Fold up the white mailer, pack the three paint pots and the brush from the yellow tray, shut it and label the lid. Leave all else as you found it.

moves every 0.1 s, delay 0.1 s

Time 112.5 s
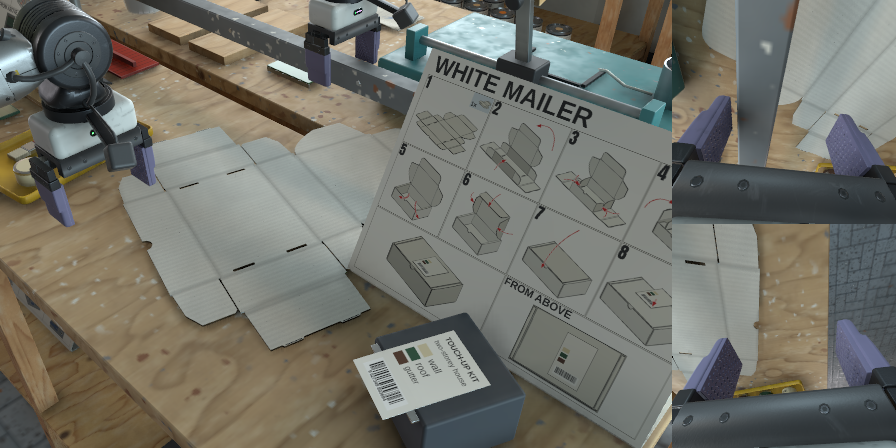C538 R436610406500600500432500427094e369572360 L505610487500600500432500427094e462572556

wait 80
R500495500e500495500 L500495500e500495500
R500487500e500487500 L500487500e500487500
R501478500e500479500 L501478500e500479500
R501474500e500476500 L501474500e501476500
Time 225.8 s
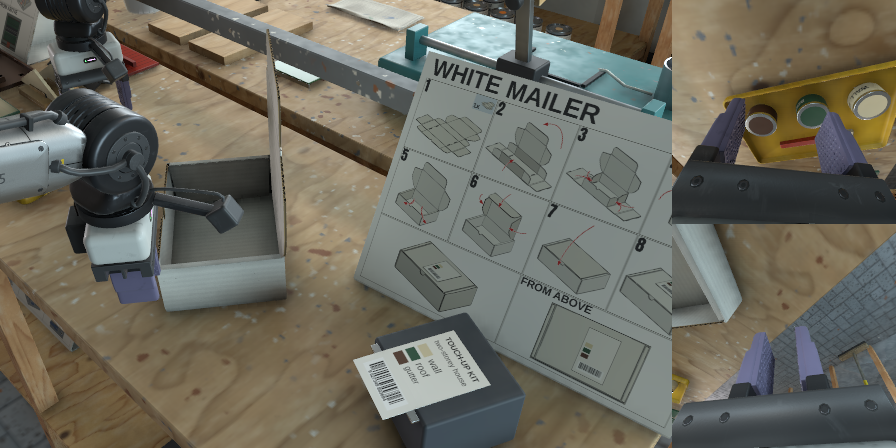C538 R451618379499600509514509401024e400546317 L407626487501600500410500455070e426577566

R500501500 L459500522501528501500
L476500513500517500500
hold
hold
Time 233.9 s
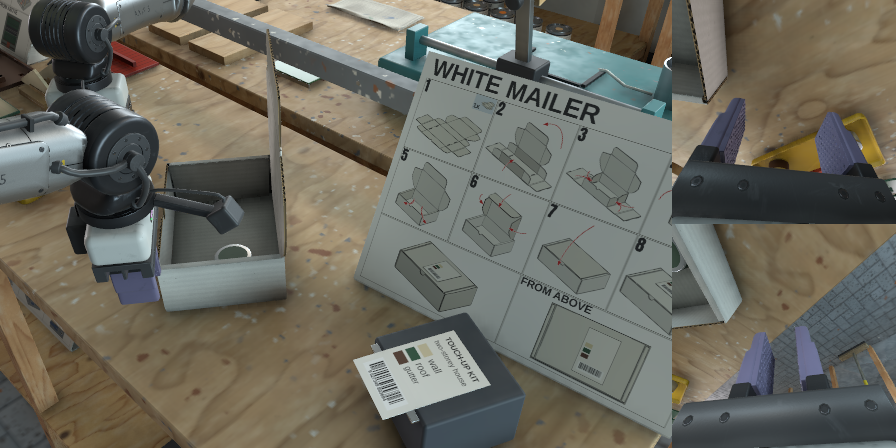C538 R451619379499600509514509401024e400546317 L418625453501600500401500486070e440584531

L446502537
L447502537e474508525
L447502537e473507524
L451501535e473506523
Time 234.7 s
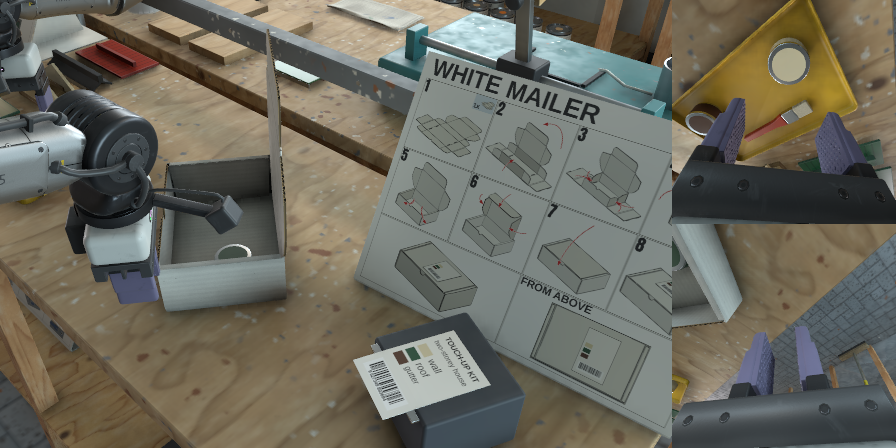C538 R451619379499600509514509401024e400546317 L382626479500600500401500486070e421590550

hold
L499500500
L500508494
L501521485
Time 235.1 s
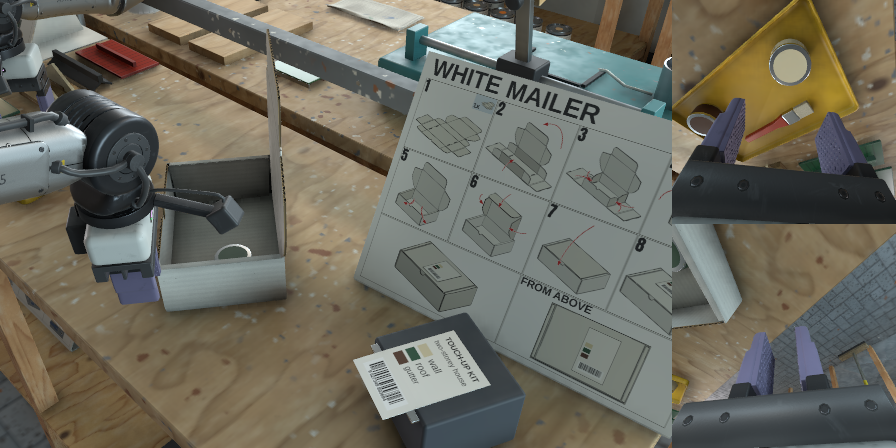C538 R451619379499600508514509401024e400546317 L382626479500600500401500486070e421590549

L501530480
L501530483
L501526491
L500523497
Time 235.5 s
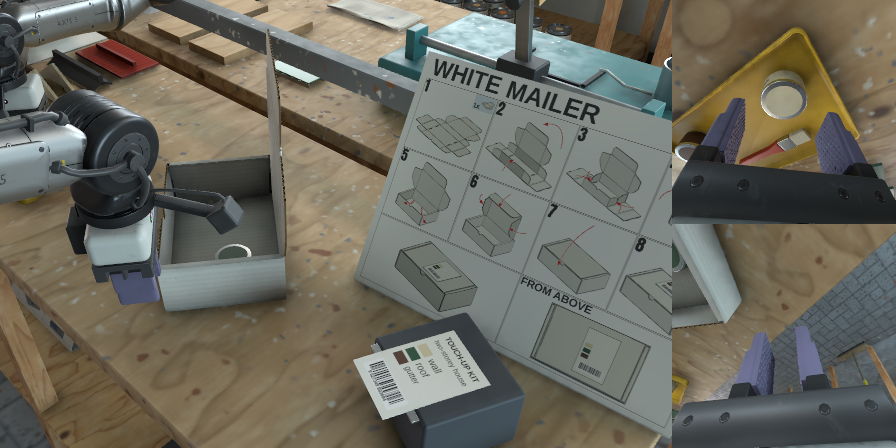C538 R451619379499600508514508401024e400546317 L382637472500600500401500486070e420593544

L500517500
L500508500
hold
hold
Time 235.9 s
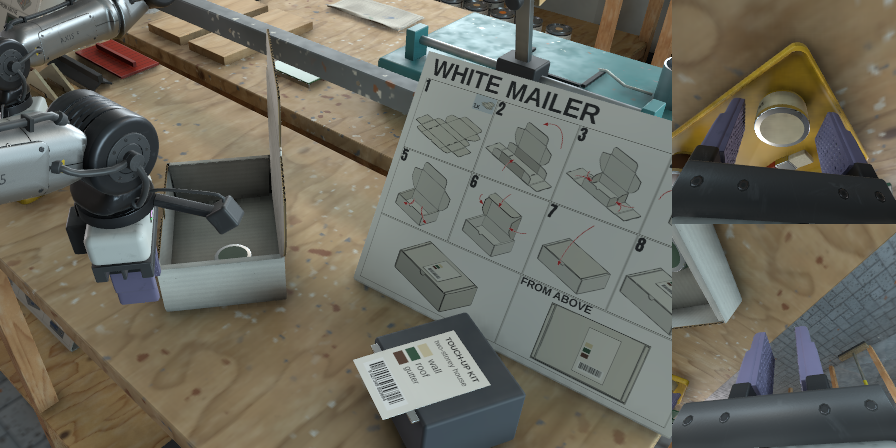C538 R451619379499600508514509401024e400546317 L382644471500600500401500486070e419594544

L500500500500500500473
hold
hold
hold
hold
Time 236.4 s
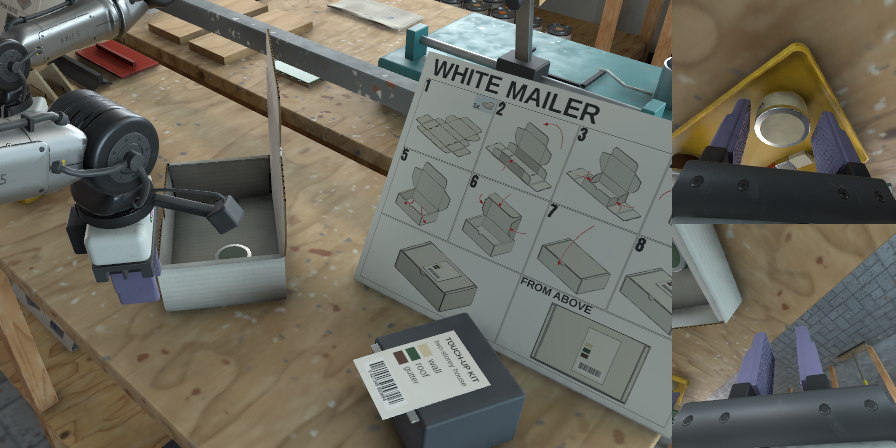C538 R451619379499600508514509401024e400546317 L382644471500600500401500486052e419594544

hold
hold
hold
L500500500500500500495
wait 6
L500479500e506498497
L502459499
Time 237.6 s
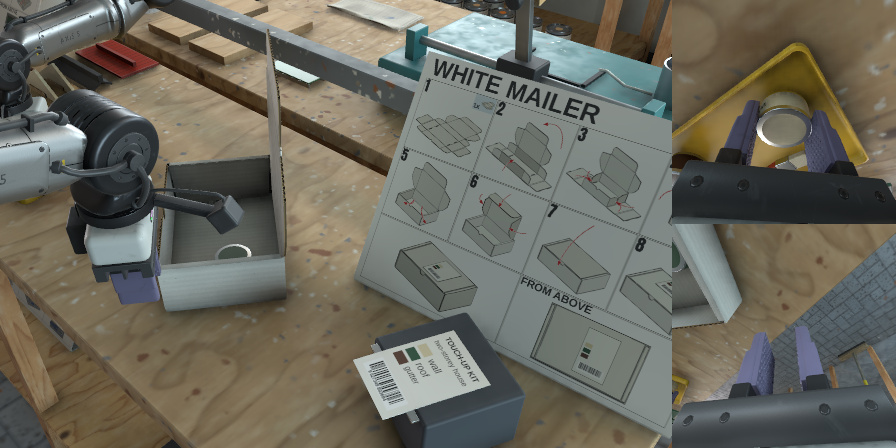C538 R451619379499600508514509401024e400546317 L382644471500600500401500486046e419594544

L514451493
L528457487
L545472479
L556489473e533485483
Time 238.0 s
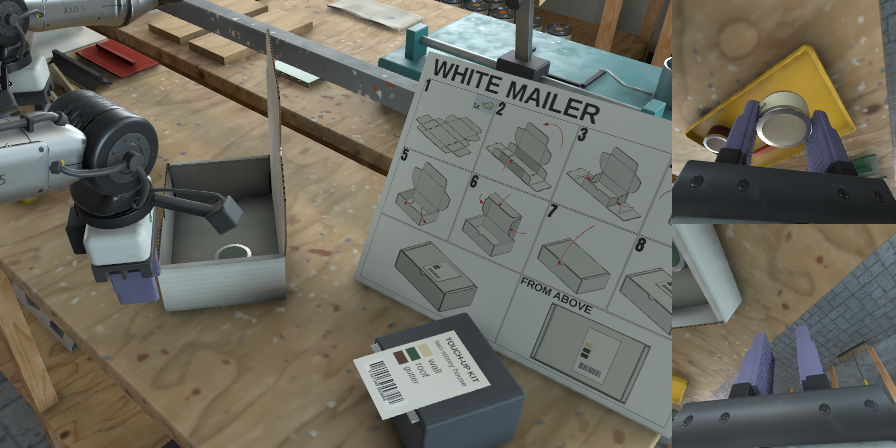C538 R451619379499600508514509401024e400546317 L390625467500600500401500486046e424592541

L561498471
L562499471
L561499471
L561499471
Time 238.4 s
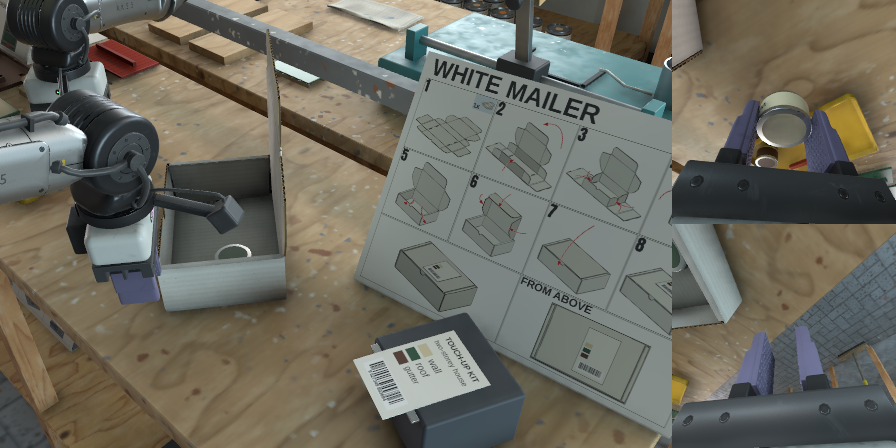C538 R451619379499600508514508401024e400546317 L415624455500600500401500486046e437586534

L561499471
L561499472
L561499472
L561499471
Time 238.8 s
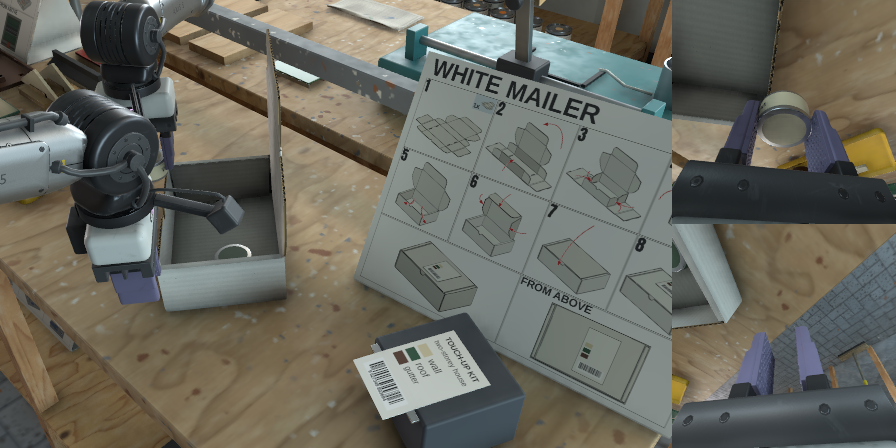C538 R451619379499600508514508401024e400546317 L441623443500600500401500486046e447579525

L561499471
L557499473e517482470
L536499483
hold
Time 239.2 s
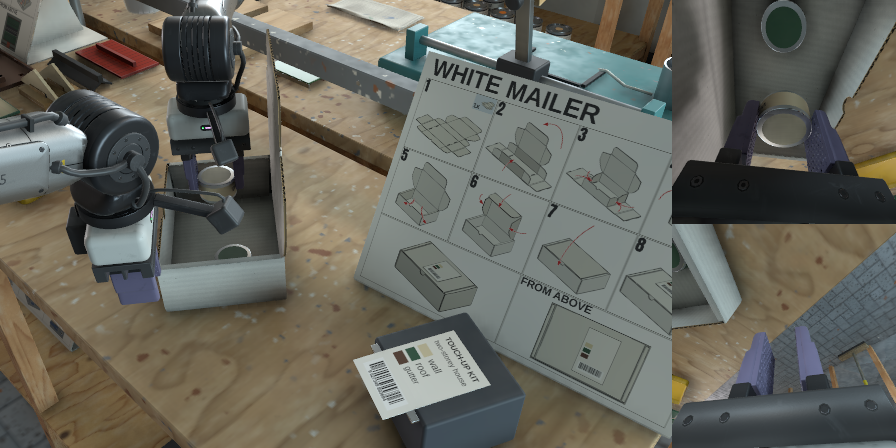C538 R451619379499600508514508401024e400546317 L466623431500600500401500486046e455571511

L500501501
hold
L500503500
L499519500
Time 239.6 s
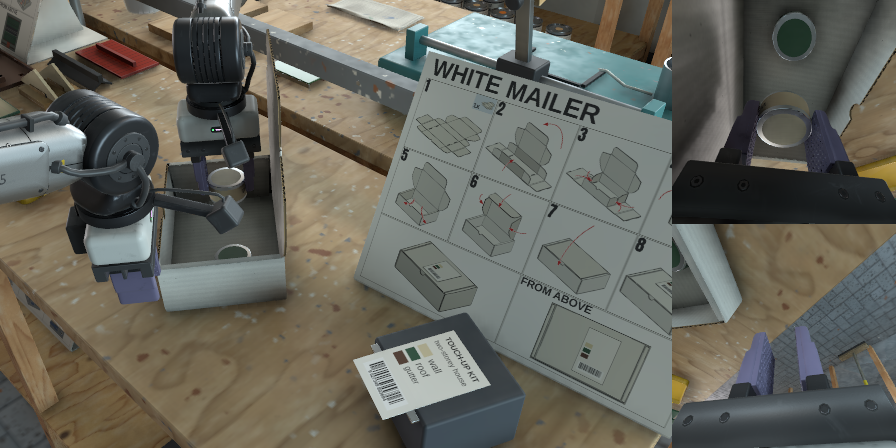C538 R451619379499600508514509401024e400546317 L466623431500600500401500486046e455571512

L498536500
L498542500
L500536500
L501528501
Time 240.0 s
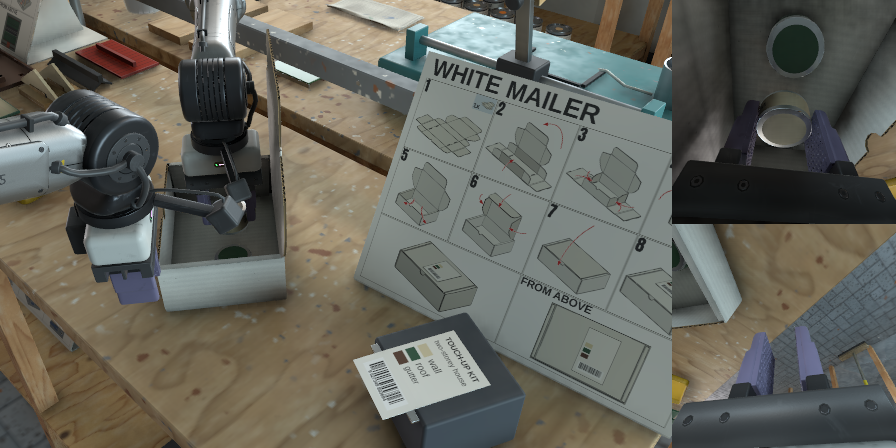C538 R451619379499600508514508401024e400546317 L466637431500600500401500486046e451576510

L500520501500501500513
L500511500
hold
L500500500
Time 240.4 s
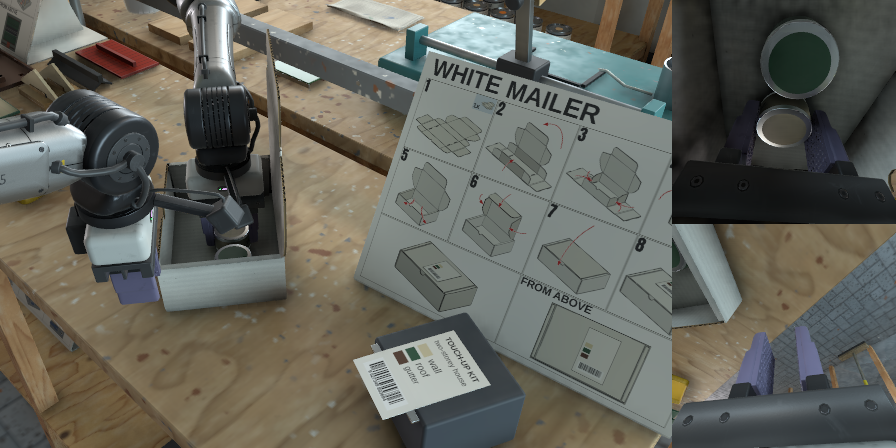C538 R451619379499600508514508401024e400546317 L466644431500600500401500487046e449578508

hold
hold
hold
hold
L500475500
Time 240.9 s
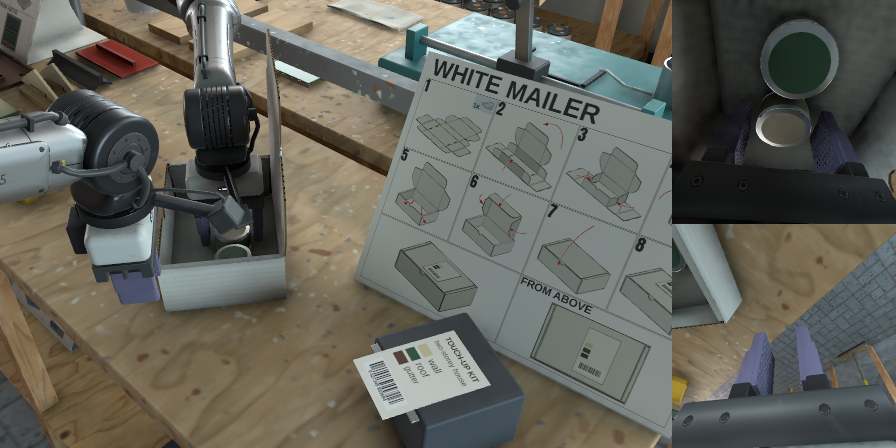C538 R451619379499600508514509401024e400546317 L466644431500600500401500487059e449578508

L498452502500500500511
L491448513
L480462528e507490534
L470480541
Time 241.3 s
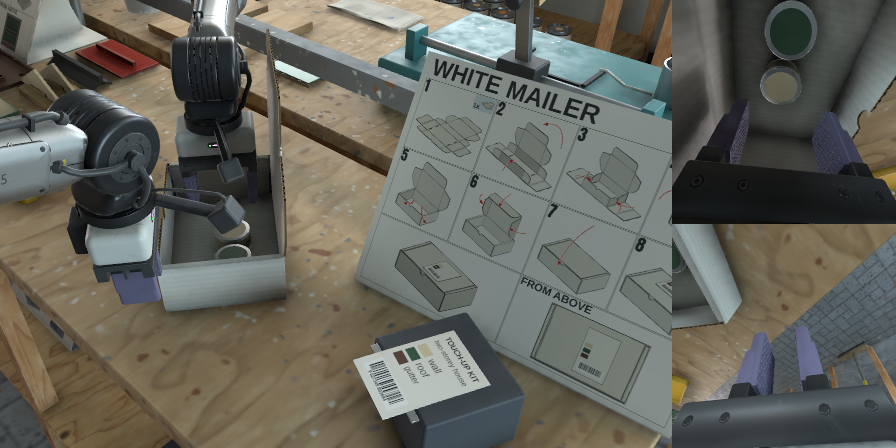C538 R451618379499600508514508401024e400546317 L463628434500600500401500487069e452575513

L465494547
L462502549
L461502550
L462502551
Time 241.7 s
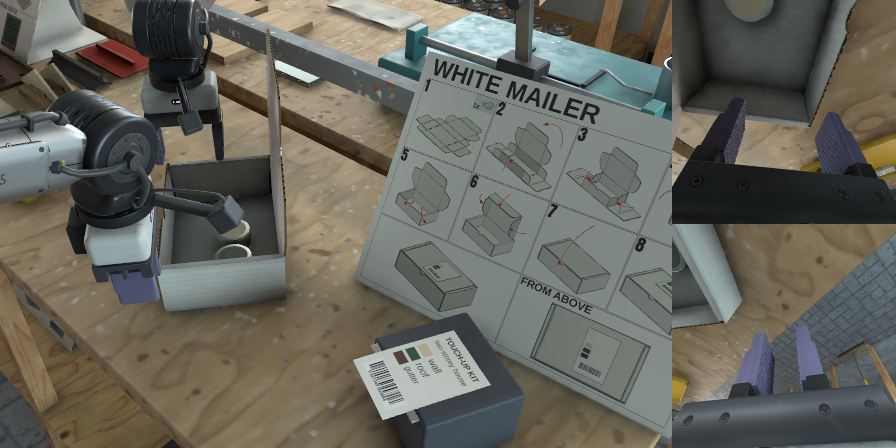C538 R451619379499600508514509401024e400546317 L449625453500600500401500487070e449575533

L462502550
L462502549
L462502549
L462502550
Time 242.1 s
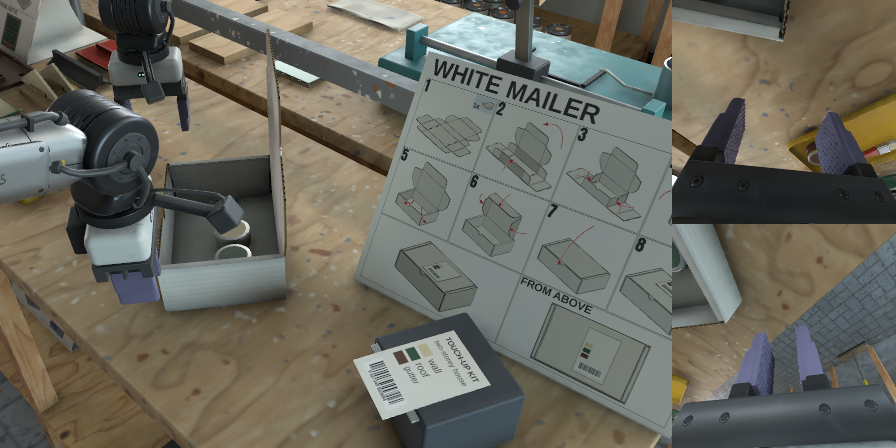C538 R451619379499600509514509401024e400546317 L433625474500600500401500487070e440574553

L462502550
L462502549e470481545
L463502548e469477544
L464501549e466473543
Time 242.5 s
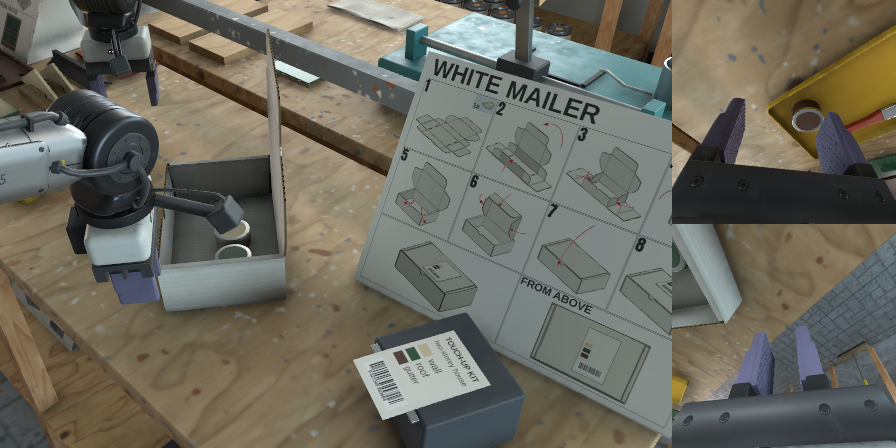C538 R451619379499600509514509401024e400546317 L416626498500600500401500487070e424566578

L465501546e466472539
L477501529
L492501510
hold
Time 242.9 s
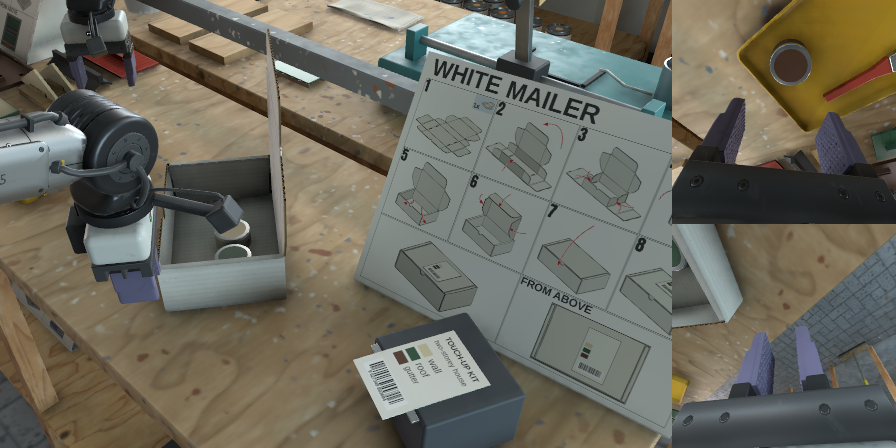C538 R451619379499600509514509401024e400546317 L406626511500600500401500487070e415558589

L501500499
L500502499
L500514490
L501527481
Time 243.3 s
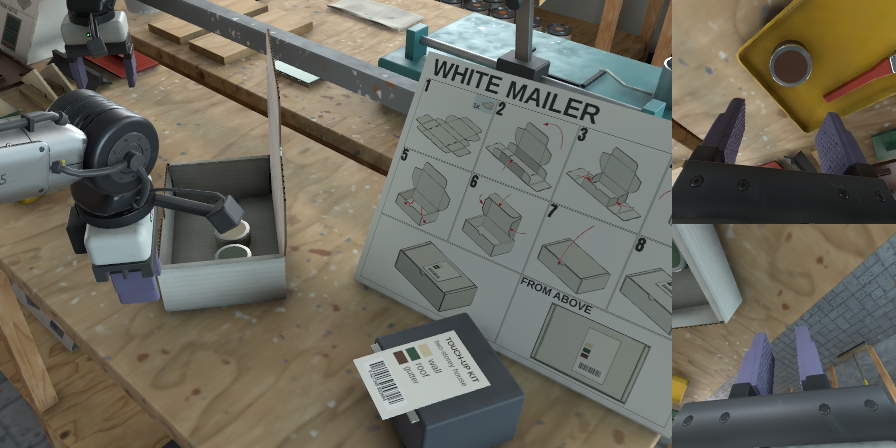C538 R451619379499600509514509401024e400546317 L406627510500600500401500487070e415558589

L500531480
L500528486
L500525494
L500521499
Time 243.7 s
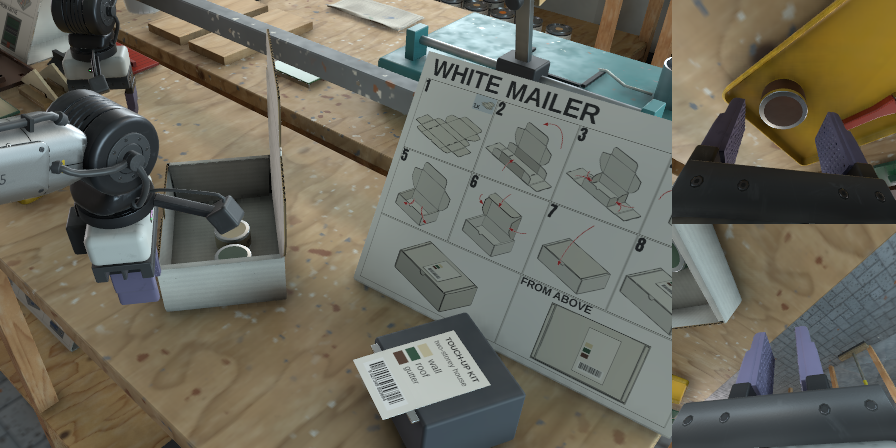C538 R451619379499600508514508401024e400546317 L406640503500600500401500487070e416568581

L500512500
hold
L500500500
L500500500500500500472
hold
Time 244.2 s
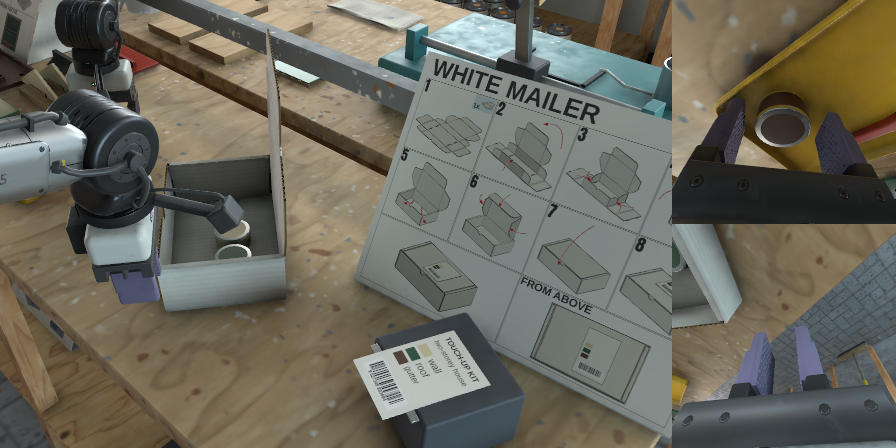C538 R451619379499600508514509401024e400546317 L406644503500600500401500487070e416570580

hold
hold
hold
hold
hold
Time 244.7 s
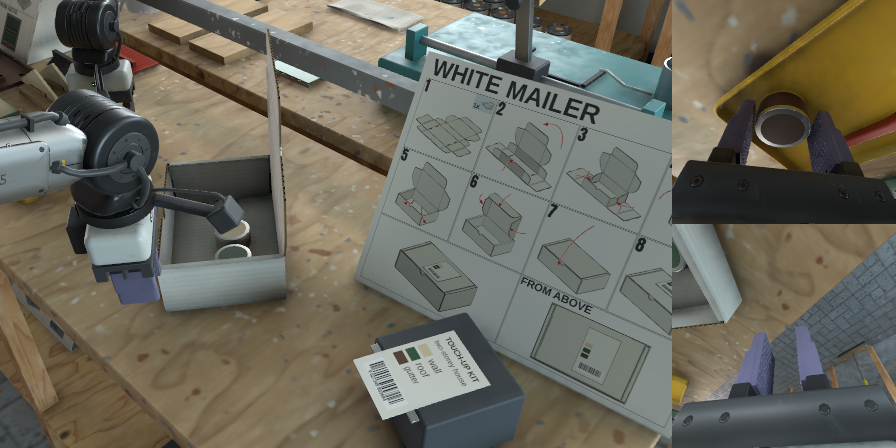C538 R451619379499600508514509401024e400546317 L406644503500600500401500487047e416570579

hold
hold
L500500500500500500495
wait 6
L500482500
L501463499e506488506
L508453494e513488502
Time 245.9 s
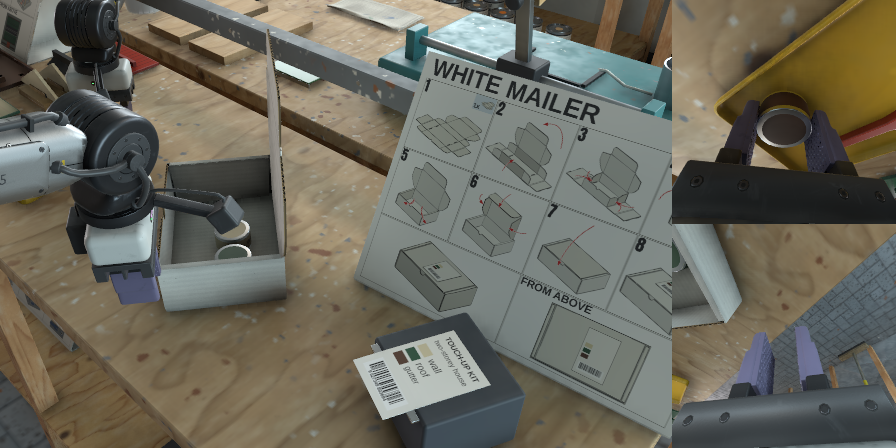C538 R451619379499600508514508401024e400546317 L406642503500600500401500487046e416570580

L516455485
L528470471
L538487461
L544497456
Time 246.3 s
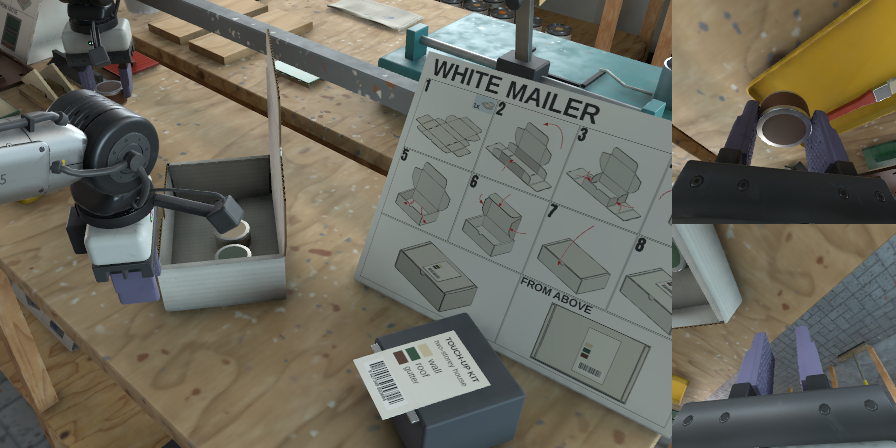C538 R451619379499600508514509401024e400546317 L412624497500600500401500487046e423568577

L544498456
L544499457
L544499457e530504459
L544499457e528501458
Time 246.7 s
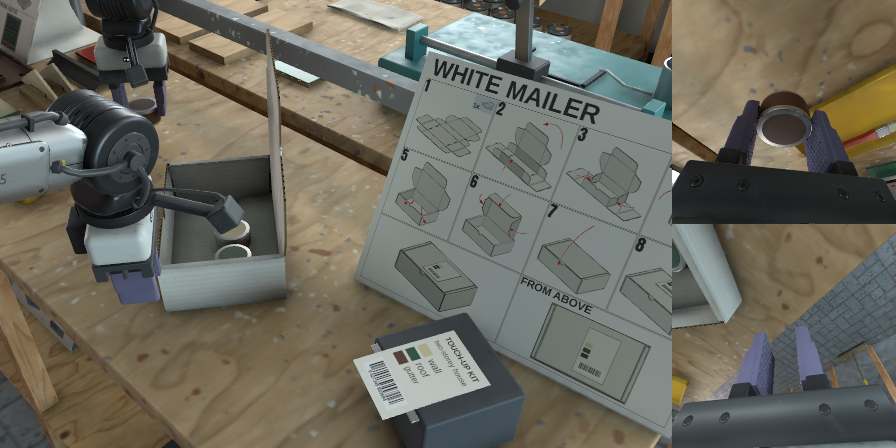C538 R451619379499600508514508401024e400546317 L430624479499600501401500487046e437573560

L543498457e525500458
L543499457e522499458
L543499457
L544499457
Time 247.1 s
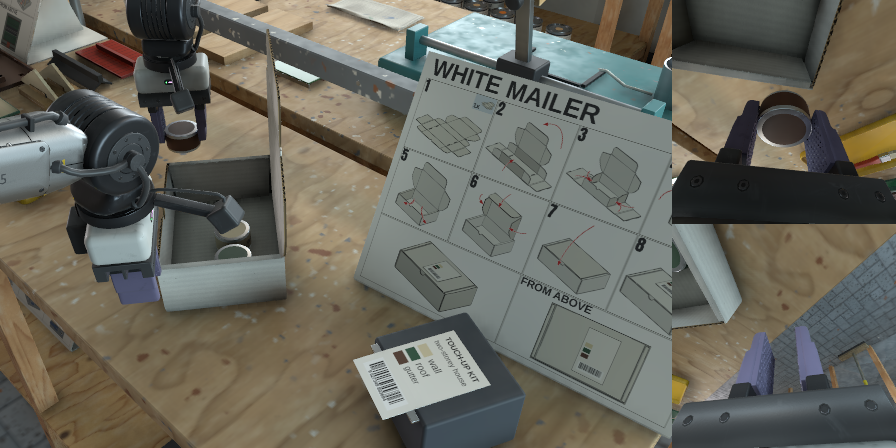C538 R451619379499600508514508401024e400546317 L448623460499600501401499487046e447573542

L540499460
L525499475
L509499491
hold
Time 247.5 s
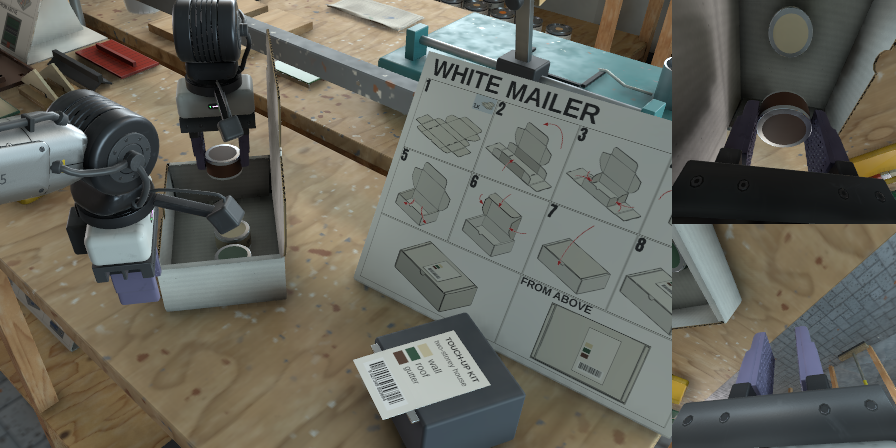C538 R451618378499600508514508401024e400546317 L464623444499600500401499487046e454572525

hold
hold
hold
L500519500
